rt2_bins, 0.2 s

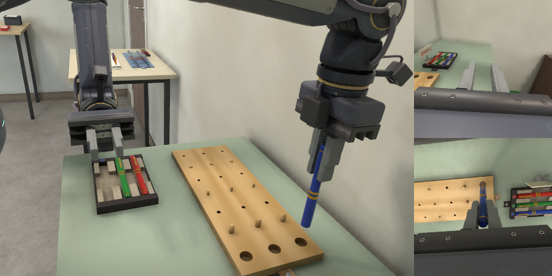R 662 -350 144, 0 1 -100, 0 -100 -1, 13. L 370 -197 136, 0 -100 0, -100 0 0, 26. Base. Camera 347 -657 374, 35 83 -43, 93 -36 6

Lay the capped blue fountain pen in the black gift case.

0 124 129 151 128 128 137 254 128 128 128 128 128 128 195 128 128 128
